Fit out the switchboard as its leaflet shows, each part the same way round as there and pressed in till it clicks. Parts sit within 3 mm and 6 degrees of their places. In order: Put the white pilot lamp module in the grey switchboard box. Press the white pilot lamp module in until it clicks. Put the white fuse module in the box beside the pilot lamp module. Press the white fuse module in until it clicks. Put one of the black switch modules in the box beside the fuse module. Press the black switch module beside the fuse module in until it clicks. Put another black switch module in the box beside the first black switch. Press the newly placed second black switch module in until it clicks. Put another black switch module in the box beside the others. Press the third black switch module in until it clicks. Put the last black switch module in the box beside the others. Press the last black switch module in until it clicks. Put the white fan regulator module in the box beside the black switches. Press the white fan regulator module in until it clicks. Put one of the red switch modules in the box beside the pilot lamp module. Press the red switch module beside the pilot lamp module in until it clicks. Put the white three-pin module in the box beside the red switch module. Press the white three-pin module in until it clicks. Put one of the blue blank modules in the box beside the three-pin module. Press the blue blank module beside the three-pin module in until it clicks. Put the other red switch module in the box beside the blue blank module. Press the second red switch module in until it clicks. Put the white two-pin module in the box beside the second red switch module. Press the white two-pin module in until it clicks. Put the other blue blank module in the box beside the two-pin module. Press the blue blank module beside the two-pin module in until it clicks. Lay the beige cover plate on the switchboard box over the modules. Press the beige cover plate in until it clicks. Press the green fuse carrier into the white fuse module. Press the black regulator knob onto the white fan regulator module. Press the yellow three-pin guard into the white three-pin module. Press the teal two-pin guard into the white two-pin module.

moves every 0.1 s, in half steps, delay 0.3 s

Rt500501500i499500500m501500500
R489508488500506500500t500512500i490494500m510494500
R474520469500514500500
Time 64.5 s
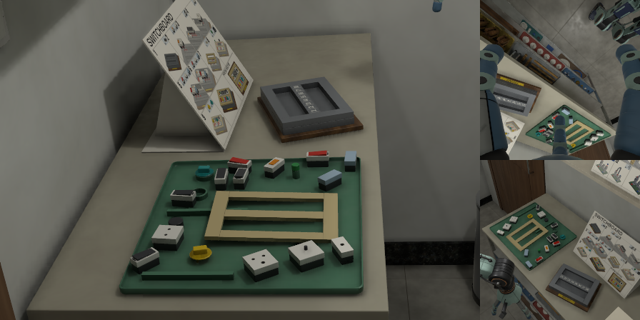C527 R608627675500600501509501400142t500418647i571541647m429541647e658541608

R455534445500524500500t500511500i491495500m509495500
R440546426500534500500t500507499i491495499m509495499
R429556414500540500500t500506500i491495500m509495500
R426558408500542500500t500505500i491495500m509495500
R426558408499542502500t500506500i490494500m510494500
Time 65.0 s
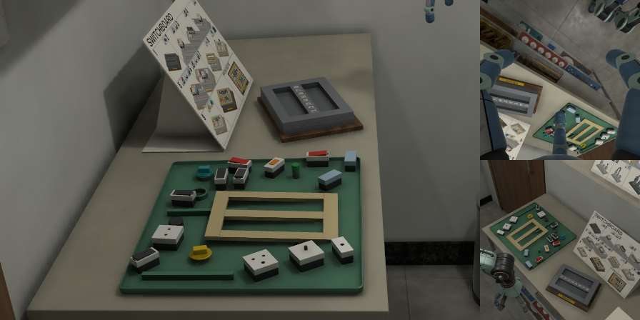C527 R601632667500600501496501400123t500431647i560535647m440535647e657541607

R426558408499542502500t500507500i490494500m510494500
R425558410499542502500t500508500i490494500m510494500
R425556410499542502500t500508500i490494500m510494500
R425560410499542502500t500508500i491495500m509495500
R426562411499540502500t500508500i496498500m504498500
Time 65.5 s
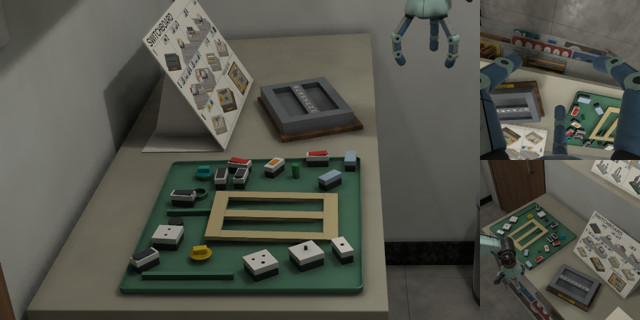C527 R580648642501600501458501409094t500441647i546526647m454526647e648544604

R432568416499538502500t500508500i497498500m503498500
R439572427499534502500t500502500
R453570445499526502500t500503500i493496499m507496499
R472560468499516502500t500505500i499499500m501499500
R488540487
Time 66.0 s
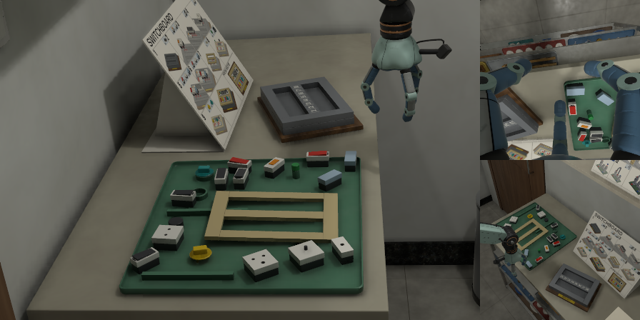C527 R561665618501600501427501432072t500453647i537521647m463521647e632553600

Rt500501500i502501500m498501500
R500502500t500502500i501501500
hold
hold
B503501499
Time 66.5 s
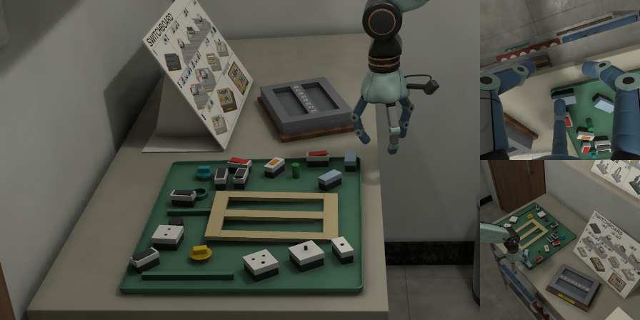C527 R555676612501600500420500439067t500457647i535520647m465520647e622560599

B512503495
B524506489
B535510485
B545512481
B553514477
B559515474
